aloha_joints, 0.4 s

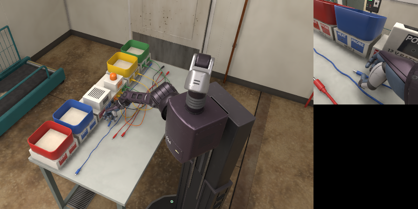R joints -27 35 48 48 100 -48 -44, 180 -578 25, 33 34 -88, 72 -69 0, 10, tips 15 23 91, 15 55 92, 6 36 63, -8 34 55, -18 33 50. Torso joints 839. Base. Camera 511 497 1262, -37 -61 -70, -87 49 4
[-0.468, 0.614, 0.833, 0.842, 1.749, -0.842, -0.772, 0.12, 0.015, 0.023, 0.091, 0.015, 0.055, 0.092, 0.006, 0.036, 0.063, -0.008, 0.034, 0.055, -0.018, 0.033, 0.050, 0.839, 0.000, 0.000, 0.000]

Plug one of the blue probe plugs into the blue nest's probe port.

[-0.327, 0.642, 0.836, 0.594, 1.771, -0.867, -0.966, 0.03, 0.014, 0.027, 0.091, 0.015, 0.047, 0.092, 0.006, 0.036, 0.063, -0.008, 0.034, 0.055, -0.018, 0.034, 0.049, 0.839, 0.000, 0.000, 0.000]
